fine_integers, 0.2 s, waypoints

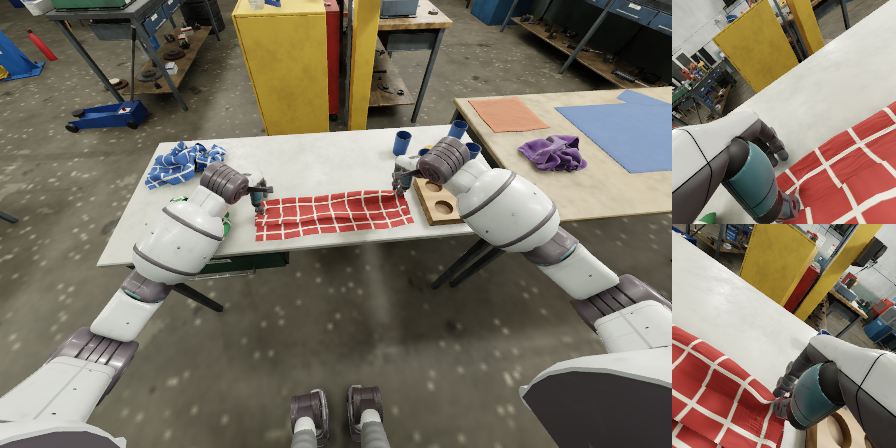R 681 -272 870, 2 -1 -100, 100 1 2, 0, tips 23 46 153, 32 65 155, 6 61 154. L 706 210 822, 1 1 -100, -100 -2 -1, 54, tips 21 -20 153, 30 -95 154, 6 -95 154. Base. Camera 178 -7 1444, 55 -5 -83, -9 -100 0
68127,-27172,87022,21942,22222,97,0,2267,4623,15301,3214,6495,15506,601,6142,15430,70592,21016,82183,-22318,21871,-43,5436,2079,-2033,15310,2972,-9494,15447,560,-9524,15422,0,0,0

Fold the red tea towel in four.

68157,-27165,87013,21942,22224,95,0,2499,7565,14097,2843,4529,14621,619,5313,14945,70546,21017,81980,-22328,21862,-64,5261,2183,-2279,15311,2970,-9298,15445,562,-9378,15420,5,1,0
